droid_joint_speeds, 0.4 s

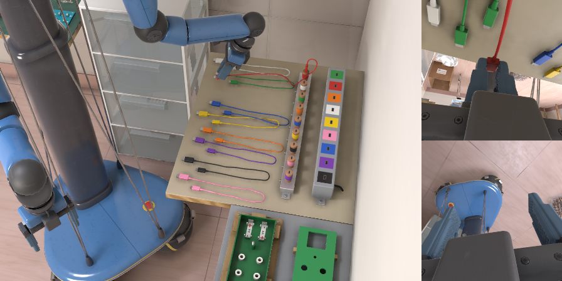R joints 7 4 112 0 -115 -7, 441 -261 221, 0 0 -100, 0 -100 0, 94. L joints 69 2 80 -7 -107 -19, 149 474 59, -26 -35 -90, 77 -63 2, 15. Torso joints 818. Base. Camera 1222 -356 1387, -51 37 -78, 62 79 -3

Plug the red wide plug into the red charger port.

[0.00, 0.00, 0.00, 0.00, 0.00, 0.00, 0.00, 0.06, -0.03, 0.63, 0.28, 0.11, -0.13, 1.00, 0.000, 0.000, 0.000, 0.000]
